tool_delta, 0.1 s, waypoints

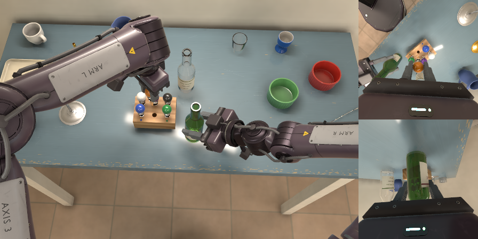R 33 842 383, -73 53 43, -50 0 -87, 52. L -79 739 424, 0 100 0, -68 0 74, 26. Camera 1721, 0 91 42, 100 0 0

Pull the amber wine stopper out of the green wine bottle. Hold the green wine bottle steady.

R500500501500500500490 L500500505499500500474
